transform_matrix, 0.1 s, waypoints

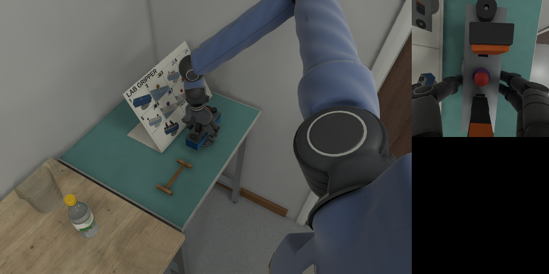R 284 -825 58, -8 -12 -99, -84 54 0, 70, tips 0 -47 177, 15 45 178, -15 46 178. Base. Camera 313 60 1071, -4 -65 -76, -100 5 0
matrix: -0.536 -0.840 -0.082 0.284 -0.832 0.542 -0.122 -0.825 0.146 0.003 -0.989 0.058; gripper: 0.070; thumb: 0.000 -0.047 0.177; index: 0.015 0.045 0.178; middle: -0.015 0.046 0.178
base: 0.000 0.000 0.000

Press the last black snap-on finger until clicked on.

matrix: -0.536 -0.840 -0.082 0.284 -0.831 0.542 -0.122 -0.826 0.147 0.002 -0.989 0.047
base: 0.000 0.000 0.001
